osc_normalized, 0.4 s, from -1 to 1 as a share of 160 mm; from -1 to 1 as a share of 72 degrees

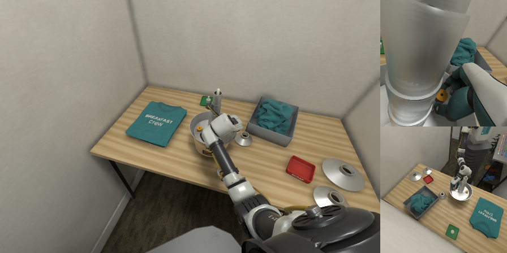R 525 -426 147, 36 -5 -93, 22 -97 14, 14, tips 14 26 124, 15 67 125, 7 43 74, -10 40 66, -21 39 60. Base. Head -23 46. Camera 67 -34 750, 64 -27 -72, -39 -92 0

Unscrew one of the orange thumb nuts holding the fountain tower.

[-0.003, -0.009, -0.004, -0.002, 0.006, 0.041, 1.00, 0.009, 0.132, -0.038, 0.019, -0.107, -0.037, 0.000, -0.001, -0.020, 0.001, 0.000, -0.026, 0.002, 0.000, -0.018, 0.000, 0.000, 0.000, 0.000, 0.000]
